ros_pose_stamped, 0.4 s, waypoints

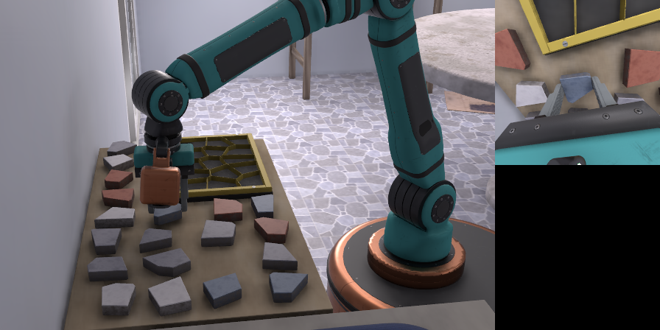R 686 380 831, 0 0 -100, -100 -8 0, 53. Camera 548 1505 1423, -2 -91 -41, -100 2 -1
pose: {position: {x: 0.6860, y: 0.3804, z: 0.8308}, orientation: {x: 0.734, y: -0.679, z: 0.000, w: 0.002}}
gripper: {position: 0.0533}

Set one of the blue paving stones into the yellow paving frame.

pose: {position: {x: 0.6751, y: 0.3488, z: 0.8734}, orientation: {x: 0.664, y: -0.748, z: -0.002, w: 0.001}}
gripper: {position: 0.0490}
